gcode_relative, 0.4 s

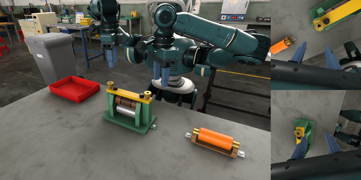R 414 -106 1070, 0 0 -100, -94 -34 0, 48. L 435 117 1045, -1 0 -100, -64 -77 1, 49. Base. Camera 912 302 1294, -74 -45 -50, -51 86 -2

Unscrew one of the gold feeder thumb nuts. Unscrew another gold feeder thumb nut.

T1 G91 G1 X7.5 Y-2.9 Z0.0 A-0.1 B0.1 C-47.6 S46.6
T2 G91 G1 X30.8 Y-26.1 Z-9.6 A0.0 B0.2 C16.4 S46.5
